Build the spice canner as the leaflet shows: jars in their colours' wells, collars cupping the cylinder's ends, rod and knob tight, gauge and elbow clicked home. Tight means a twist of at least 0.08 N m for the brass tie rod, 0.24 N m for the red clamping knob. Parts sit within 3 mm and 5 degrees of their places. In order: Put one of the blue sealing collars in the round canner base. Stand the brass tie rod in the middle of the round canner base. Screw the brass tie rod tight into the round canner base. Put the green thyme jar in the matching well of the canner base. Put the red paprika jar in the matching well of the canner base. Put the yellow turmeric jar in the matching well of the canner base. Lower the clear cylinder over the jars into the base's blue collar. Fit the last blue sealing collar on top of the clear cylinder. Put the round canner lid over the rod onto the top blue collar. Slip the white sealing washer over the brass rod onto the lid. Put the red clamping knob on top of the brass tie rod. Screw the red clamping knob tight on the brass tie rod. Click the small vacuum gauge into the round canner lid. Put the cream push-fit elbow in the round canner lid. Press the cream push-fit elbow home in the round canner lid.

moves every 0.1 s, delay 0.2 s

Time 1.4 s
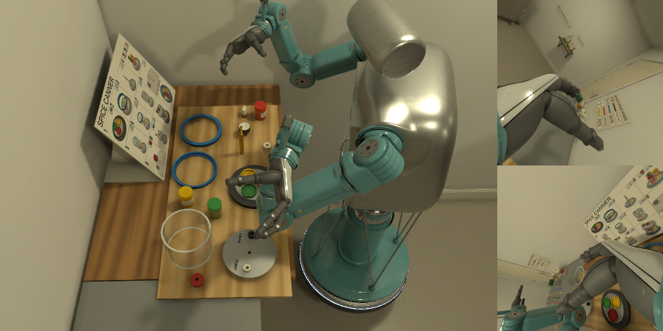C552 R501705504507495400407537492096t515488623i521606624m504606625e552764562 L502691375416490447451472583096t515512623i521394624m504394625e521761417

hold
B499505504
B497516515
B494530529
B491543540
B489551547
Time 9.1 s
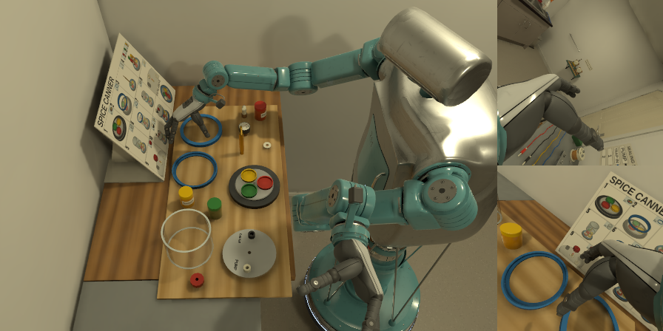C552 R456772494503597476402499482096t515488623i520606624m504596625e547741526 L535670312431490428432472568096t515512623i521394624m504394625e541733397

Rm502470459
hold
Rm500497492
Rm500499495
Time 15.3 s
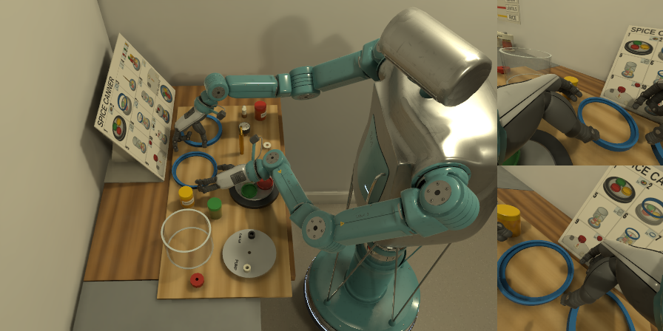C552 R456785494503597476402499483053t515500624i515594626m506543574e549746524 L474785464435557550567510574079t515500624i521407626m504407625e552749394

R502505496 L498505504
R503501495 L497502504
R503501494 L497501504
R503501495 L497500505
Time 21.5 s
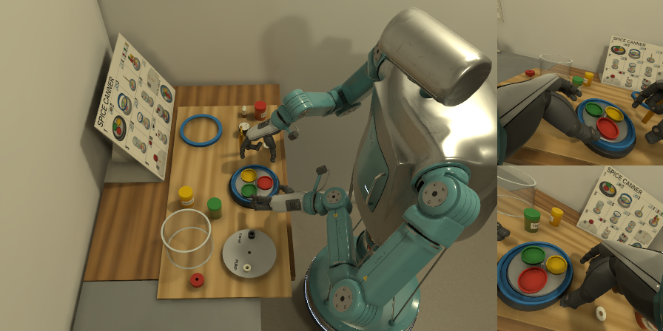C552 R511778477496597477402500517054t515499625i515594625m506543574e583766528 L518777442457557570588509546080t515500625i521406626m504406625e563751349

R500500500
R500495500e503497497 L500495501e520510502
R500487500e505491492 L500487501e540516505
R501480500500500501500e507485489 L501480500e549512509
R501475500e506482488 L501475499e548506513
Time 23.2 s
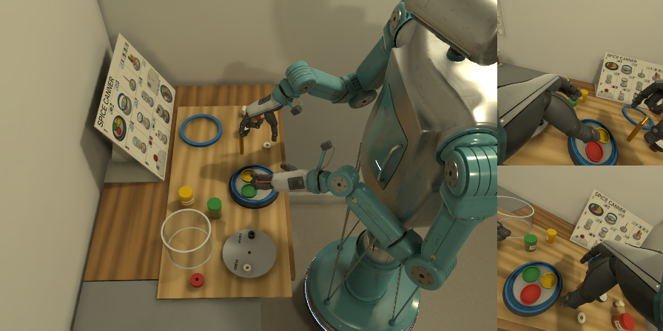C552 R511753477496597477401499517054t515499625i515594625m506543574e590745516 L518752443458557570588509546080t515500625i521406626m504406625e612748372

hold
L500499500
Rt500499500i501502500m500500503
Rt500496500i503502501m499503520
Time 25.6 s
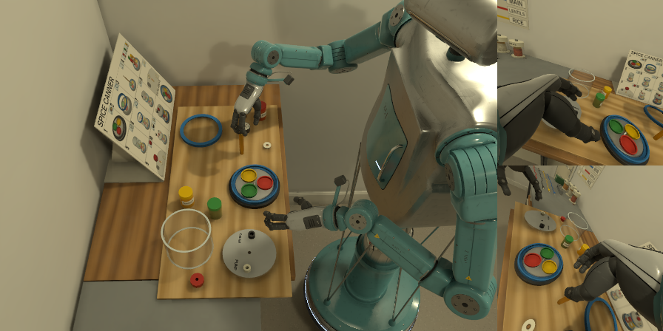C552 R503753488504599491440495420038t515517624i524570626m506570626e574728540 L526757416457557570585500552080t515500625i521406626m504406625e625741351

R493501510503469503500t500501500i500499500m500499500
R493501509503471503500
R494500507503475503500t500504500i500499500m500499500
R496500505502484502500i500501500m501500500
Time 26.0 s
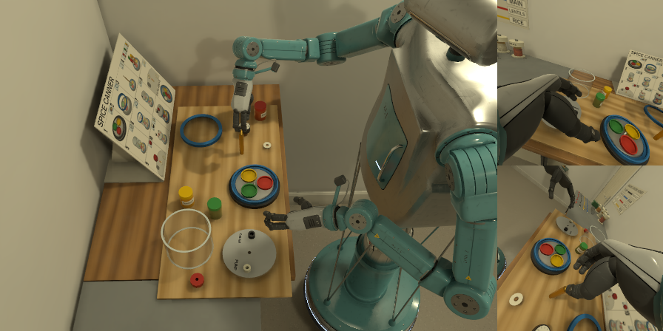C552 R500754492502600497481497402033t515520625i524568625m506568625e564722539 L526757417457557570585500552080t515500625i521406626m504406625e625741351

R498500502501493501500t500503500i500499500m500499500
Rt500503500i500501500m500501500
Rt500502500
hold
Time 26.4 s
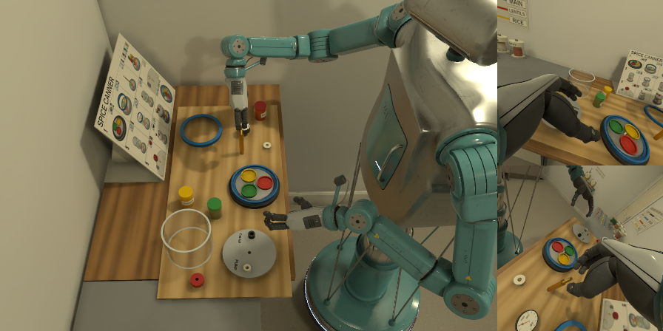C552 R498754494500600499501499400029t515524625i524568625m507568625e561719538 L526757417457557570585500552080t515500625i521406626m504406625e625741351

hold
R500508500
R500517500
R500523500
R499525500
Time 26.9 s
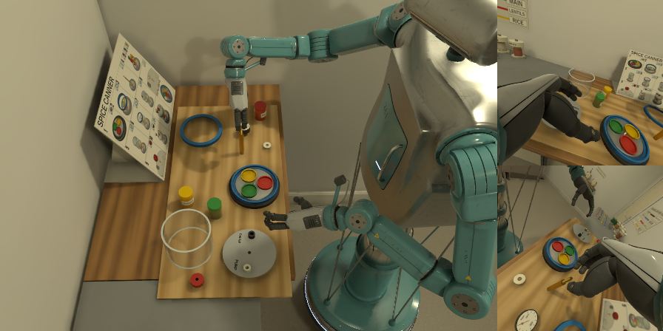C552 R498755494500600500500500400028t515525625i524568625m506569625e561719538 L526757417457557570585500552080t515500625i521406626m504406625e625741351

R499524500
R500520500
R500516500
R500513500
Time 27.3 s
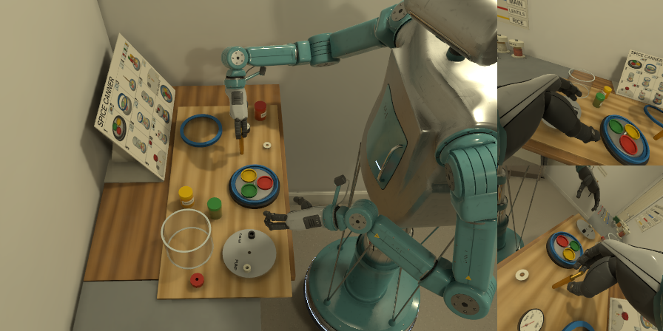C552 R498765494500600500500500400028t515525625i524568625m506569625e562722536 L526757417457557570585500552080t515500625i521406626m504406625e625741351

R500508500
hold
hold
Rt500503500i500497500m500497500
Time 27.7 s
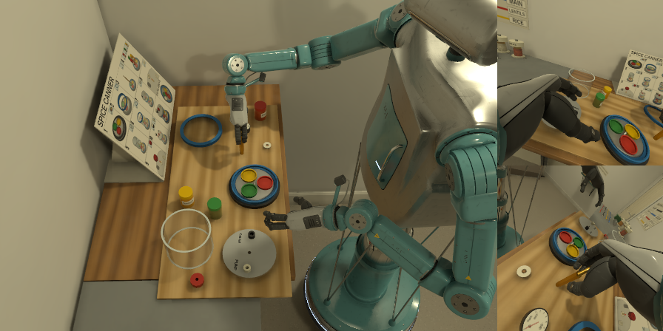C552 R498770494500600500500500400028t515525625i524568625m506569625e563723535 L526757417457557570585500552080t515500625i521406626m504406625e625741351

Rt500506500i500495500m500495500
Rm500495500
Rt500505500i500495500m500495500
Rt500505500i500495500m500495500
Rt500505500i500495500m500495500
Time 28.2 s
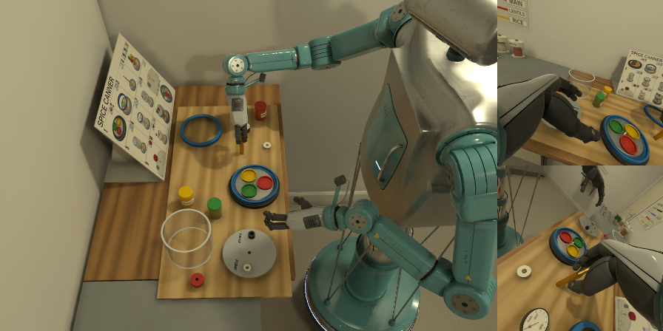C552 R498770494500600500500500400019t515530625i524564625m506564625e563723535 L526757417457557570585500552080t515500625i521406626m504406625e625741351

Rt500505500i500495500m500495500
Rt500505500i500495500m500495500
Rt499500500i500494500m500497500
Rt500504499i499498499m500498499
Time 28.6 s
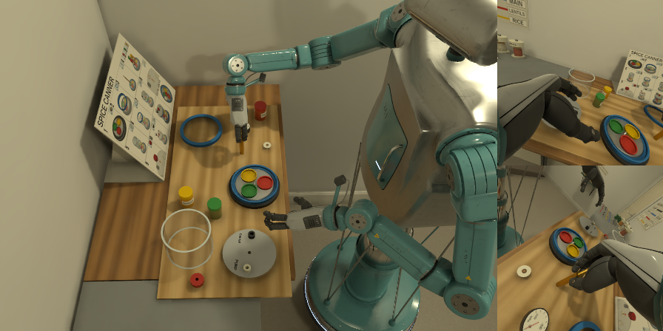C552 R498770494500600500500500400009t516535625i524558626m506559626e563723535 L526757417457557570585500552080t515500625i521406626m504406625e625741351

Rt500509497i499497499m500497498
Rt501515495i499497498m500495497
Rt501515495i499495498m499494497
Ri499493498m499493497
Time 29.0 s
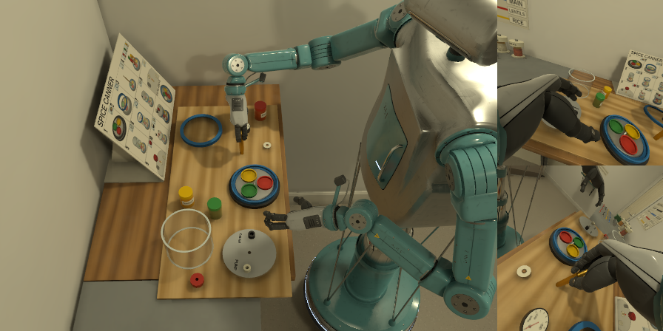C552 R498770494500600500500500400006t515536625i524557626m507558626e563723535 L526757417457557570585500552080t515500625i521406626m504406625e625741351

hold
Ri498493497m500493497
hold
hold
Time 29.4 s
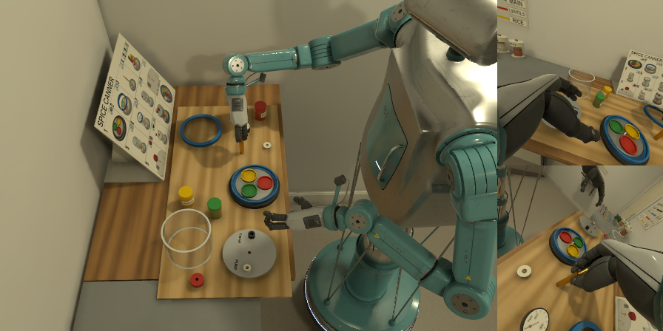C552 R498770494500600500500500400004t515538624i525556626m506557625e563723535 L526757417457557570585500552080t515500625i521406626m504406625e625741351

R500494500
R501488498500499500500
R502484493500495500500
R504484486500490500500
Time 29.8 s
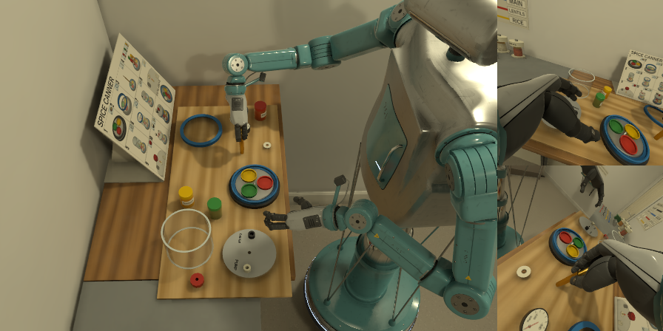C552 R498768494500600500501500400004t515538624i524556625m506556625e562723535 L526757417457557570585500552080t515500625i521406626m504406625e625741351

R506485478500486499500
R508487472500483499500
R509489470500481500500
R509489470500481500500
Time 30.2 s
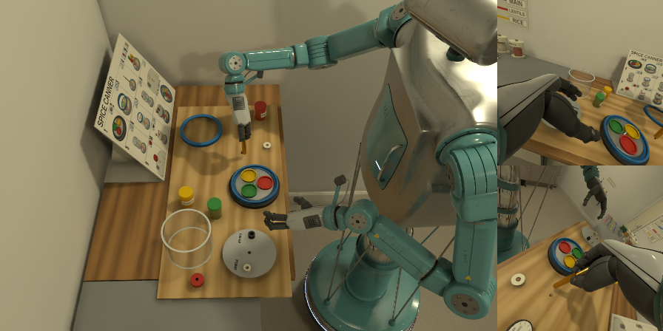C552 R500762486501600500520500402003t515538624i524557625m506556625e558721531 L526757417457557570585500552080t515500625i521406626m504406625e625741351

R508487472500481500500
R507484473500481500500
R507484473500481500500
R507487474500481500500
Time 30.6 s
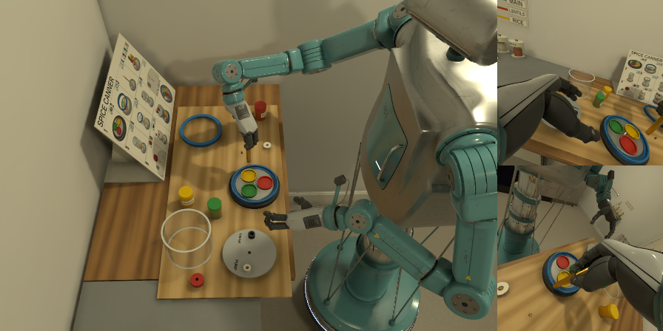C552 R504757473500600500546500411003t515538624i524557625m506556625e552718523 L526757417457557570585500552080t515500625i521406626m504406625e625741351

R506497476500481500500e486488480
R506507477499481500500e488489480
R505515481499484500500e492492481
R504518486500488500500e494494485
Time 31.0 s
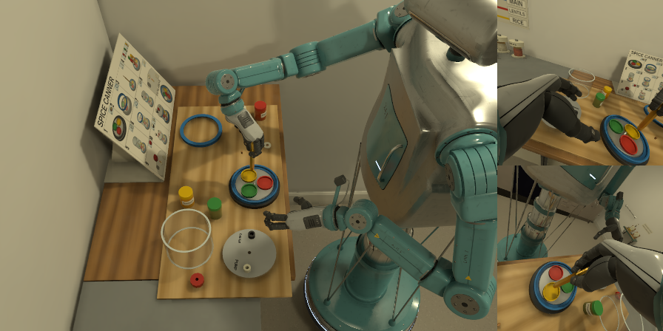C552 R506755463500600500569500428003t515538624i524557625m506556625e546714514 L526757417457557570585500552080t515500625i521406626m504406625e625741351

R503513492500493500500e496495492
R501506497e497496498
Re498497502
hold
